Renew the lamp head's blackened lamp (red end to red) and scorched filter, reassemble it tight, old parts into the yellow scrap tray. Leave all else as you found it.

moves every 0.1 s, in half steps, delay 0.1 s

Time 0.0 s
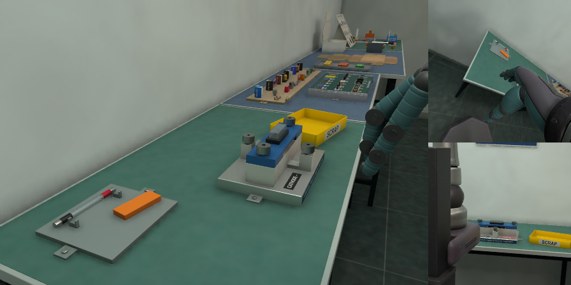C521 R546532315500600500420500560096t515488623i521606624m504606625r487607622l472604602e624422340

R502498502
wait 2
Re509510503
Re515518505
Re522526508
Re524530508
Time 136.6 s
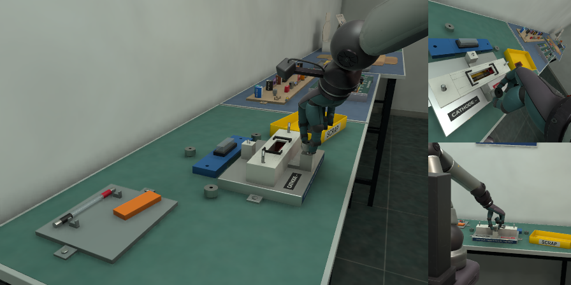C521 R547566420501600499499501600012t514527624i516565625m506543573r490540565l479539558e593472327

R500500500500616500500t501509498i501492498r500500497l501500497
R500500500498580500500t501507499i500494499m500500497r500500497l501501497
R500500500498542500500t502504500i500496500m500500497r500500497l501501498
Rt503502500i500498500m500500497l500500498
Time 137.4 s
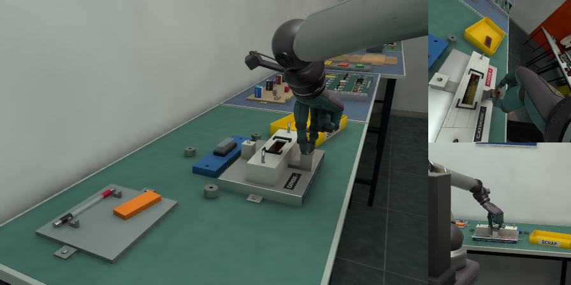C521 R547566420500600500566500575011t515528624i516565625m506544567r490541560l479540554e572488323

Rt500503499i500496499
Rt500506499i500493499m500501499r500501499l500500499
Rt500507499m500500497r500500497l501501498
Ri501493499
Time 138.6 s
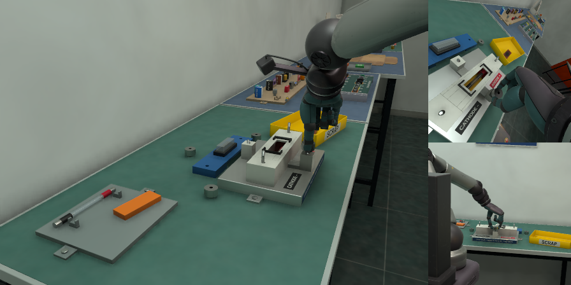C521 R547566420501600500515500599011t517528624i515564625m507545563r490543556l478542551e585477323

R502496500500390502500t499514497i502486496
R502494500500410502500t499515496i503484495
R502494500502426502500t499517495i503482494
R502494502500436502500t499518494i503481493e559484556
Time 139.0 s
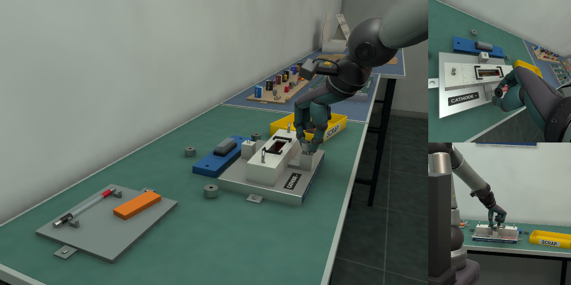C521 R547566420501600499450501586009t516530624i515564625m507545563r490543556l478542551e610464342

R504494501500440502500
R504496501500440502500
R504496501500440502500
R502498502500440502500
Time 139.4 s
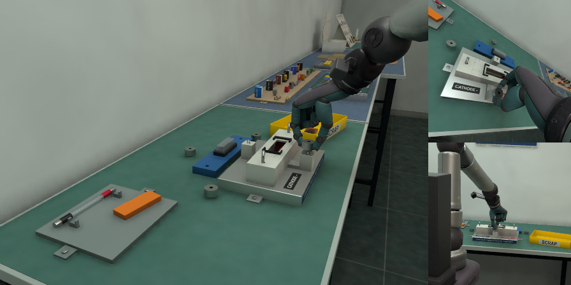C521 R547565420501600500422500563009t515530624i515563625m507545563r490543556l478542551e617462350

R502498502500432500500
R502498500498416500500
R500498500498402500500t501516495i503483494
R500498500498390502500t501517494i503481493
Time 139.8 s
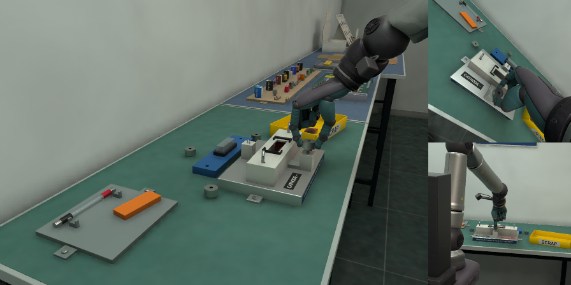C521 R547565420501600500402501520009t514530624i515563625m507545563r490543556l478542551e617464358

R502498500498396502500t502518494
R504500501498428502500
hold
Rt502517495i503483494
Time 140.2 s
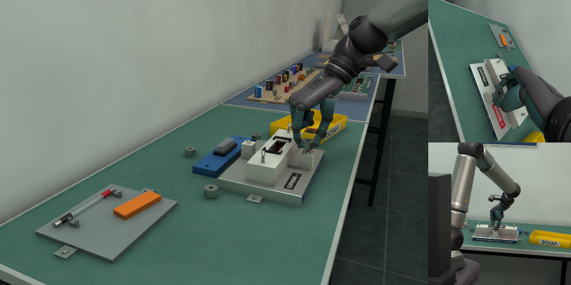C521 R547565420500600500404500473009t515530624i515563625m507545563r490543556l478542551e613467368

R502498498500498500500t501511497i502488496
Rt501507498i502492498
Ri501492498
hold
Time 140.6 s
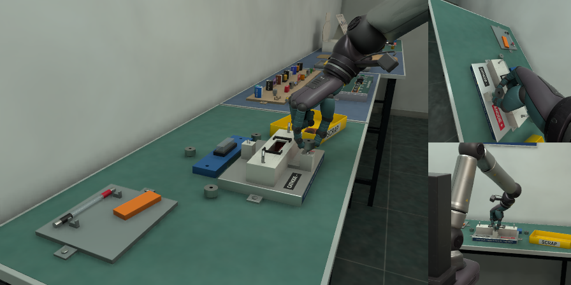C521 R547565420500600500404500472010t515529624i516563625m507545563r490543556l478542551e613467368

hold
R502498498
hold
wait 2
R486484501500506500500
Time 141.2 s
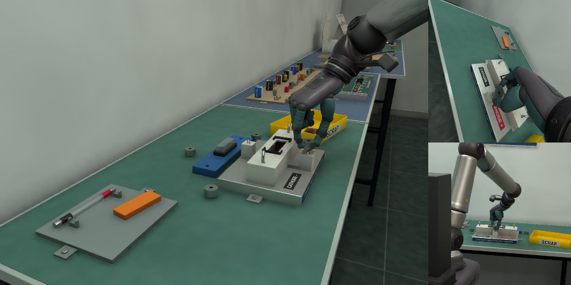C521 R547565420500600500404500472010t515529624i515564625m507545563r490543556l478542551e613467368

R465472500500512500500
R433466502500522500500
R407474501500530500500
R387484502500536500500
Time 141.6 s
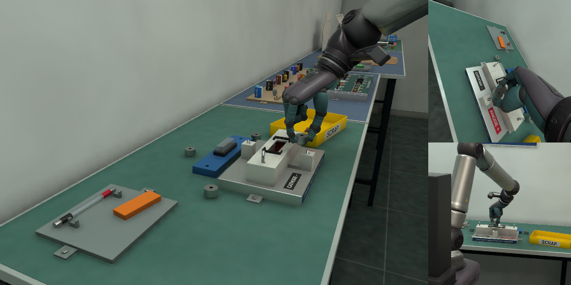C521 R540561420500600500402500481010t515529624i515564625m507545563r490543556l478542551e611467367

R382492501500538502500t501508498i502491497
R382500501500538502500t501510498i502489497e434520494
R382506501502538502500t501513497i502487496e427526491
R380514501502538500500t501515496i502485495e419532488
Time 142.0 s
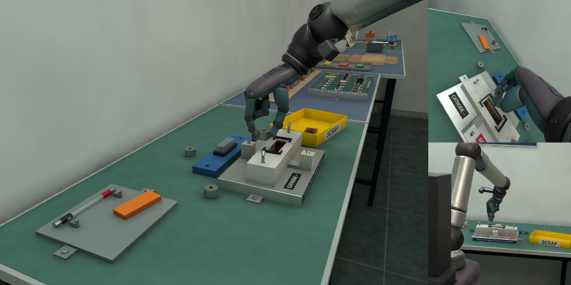C521 R519560421500600499400500503010t515529624i516563625m507545563r490543556l478542551e600470366

R383520503502538502500t501517495i502484494e414540487
R385530503500538502500t502519494i503482493
R389540502500538502500i503482494
R397554502500534502500
